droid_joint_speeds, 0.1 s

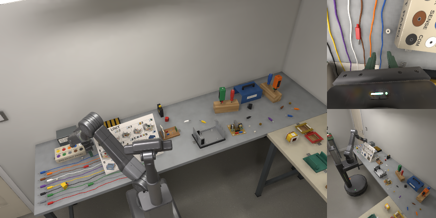R joints -37 54 74 0 52 114, 559 291 40, 0 0 -100, 98 22 0, 32. Torso joints 503. Base. Camera -730 90 1470, 71 -20 -67, -34 -94 -8

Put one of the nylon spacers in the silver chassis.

[-0.02, -0.14, -0.10, 0.00, 0.25, -0.42, 0.71, 0.000, 0.000, 0.000, 0.00]
